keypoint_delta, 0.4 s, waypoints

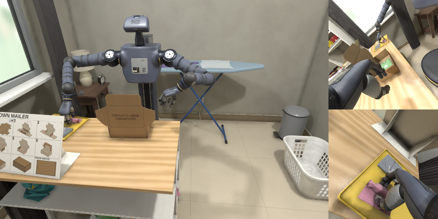R -665 719 1233, 2 99 14, -15 14 -98, 38, tips 15 17 124, 24 69 126, 6 69 125, -10 41 66, -21 39 59. L 0 573 1140, -17 98 1, 98 17 -7, 26, tips 15 -26 124, 23 -67 125, 6 -67 125, -10 -40 66, -21 -39 60. Base. Camera 745, -2 47 88, 100 3 0

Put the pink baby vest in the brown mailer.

R500502502500499493504498521t500507500i500491500m500492500r500500500l500500499 L499500500505501499497499500t500499500i500500500m500500500r500500500l500500500 B500500500
